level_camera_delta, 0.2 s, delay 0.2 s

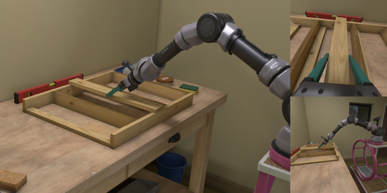R -98 661 1773, -62 66 43, 57 0 82, 64. Camera 742, 3 35 94, 100 -7 0

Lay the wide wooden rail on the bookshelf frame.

R500501500500500500516
